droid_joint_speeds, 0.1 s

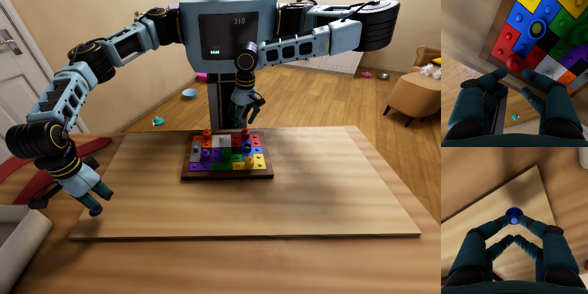R joints 79 41 -83 52 -95 87 -51, 588 -361 75, -4 3 -100, -47 -88 -1, 10, tips 19 -13 131, 19 13 131, -19 6 129, -19 -8 129. L joints 98 28 -105 132 -90 75 44, 281 42 105, -3 -2 -100, 53 -85 0, 23, tips 18 20 131, 19 -20 131, -19 -19 131, -19 20 131. Torso joints 679. Base. Camera 881 -23 522, -74 -3 -67, 0 100 -4

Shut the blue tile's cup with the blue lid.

[0.19, 0.14, 0.04, 0.34, 0.02, 0.24, 0.20, 1.00, 0.000, 0.000, 0.000, 0.000, 0.000, 0.000, 0.000, 0.000, 0.000, 0.000, 0.000, 0.000, 0.12, 0.54, -0.01, 0.20, 0.08, 0.06, -0.37, 0.79, 0.000, 0.000, 0.000, 0.000, 0.000, 0.000, 0.000, 0.000, 0.000, 0.000, 0.000, 0.000, 0.001, 0.000, 0.000, 0.00]
